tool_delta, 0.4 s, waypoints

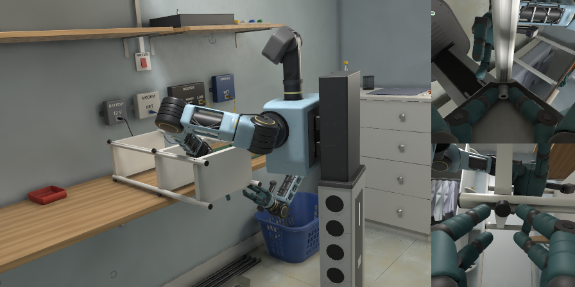R 97 559 1521, -54 -65 -53, -67 -5 74, 26, tips 18 -21 131, 19 21 131, -19 21 131, -19 -20 131. L 66 512 1518, 75 63 20, 48 -73 49, 112, tips 19 92 115, 19 -92 115, -19 -12 132, -19 13 133. Base. Camera 1346, -2 23 97, 100 8 0

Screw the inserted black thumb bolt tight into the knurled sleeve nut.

R511517499490500371500t500500500i500500500m500500500r500500500 L500500500t500500500i500501501m500506498r500493497 B500500500
